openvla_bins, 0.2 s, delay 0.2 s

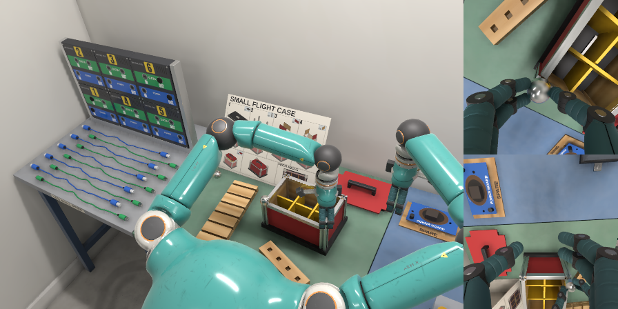R 455 128 1119, 12 75 65, -53 60 -60, 45, tips 0 -32 145, 12 30 146, -12 30 147. L 276 190 1216, 11 77 63, 9 -64 76, 23, tips 0 19 145, 12 -20 146, -12 -20 147. Base. Camera 1124, -12 -75 -65

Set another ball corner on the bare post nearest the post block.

128 128 128 128 128 128 91 128 128 128 128 128 128 128 128 128 129 133 132 128 129 127 15 128 128 128 128 128 128 128 128 128 128 128 128
